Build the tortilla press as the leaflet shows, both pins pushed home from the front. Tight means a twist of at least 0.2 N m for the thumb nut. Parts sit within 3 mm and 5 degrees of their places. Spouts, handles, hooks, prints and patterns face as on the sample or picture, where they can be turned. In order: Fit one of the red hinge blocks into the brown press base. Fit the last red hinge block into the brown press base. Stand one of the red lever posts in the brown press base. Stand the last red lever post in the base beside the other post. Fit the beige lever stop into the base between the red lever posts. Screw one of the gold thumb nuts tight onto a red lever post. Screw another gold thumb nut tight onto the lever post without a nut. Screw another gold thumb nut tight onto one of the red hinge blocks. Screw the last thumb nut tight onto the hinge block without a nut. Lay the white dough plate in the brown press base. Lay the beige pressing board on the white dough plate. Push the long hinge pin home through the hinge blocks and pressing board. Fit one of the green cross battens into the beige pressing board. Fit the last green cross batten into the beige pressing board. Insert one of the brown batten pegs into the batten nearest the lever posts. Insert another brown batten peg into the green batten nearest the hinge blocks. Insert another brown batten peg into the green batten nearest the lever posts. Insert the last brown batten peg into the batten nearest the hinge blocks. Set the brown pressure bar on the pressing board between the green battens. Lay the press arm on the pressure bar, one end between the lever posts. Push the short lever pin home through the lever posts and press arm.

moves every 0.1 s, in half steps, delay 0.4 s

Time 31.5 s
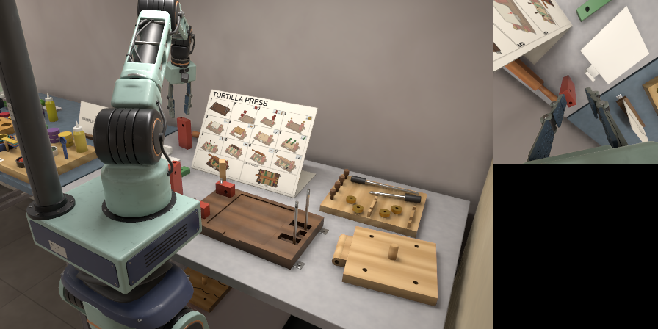C527 R439619607485597517424499435047e448531507

R499498503502500499500
hold
hold
hold
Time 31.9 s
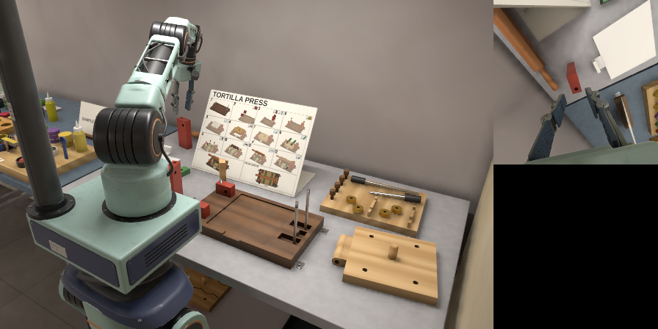C527 R439619611482597517429499430047e449543512

hold
hold
R497516499501498502500
R494534499
R494546499500498500500
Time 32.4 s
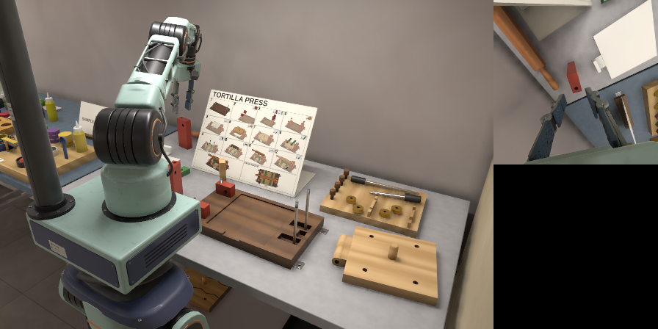C527 R439619612482597518429500430047e449543512

R496548500
R497542499
R499536498
R500520500
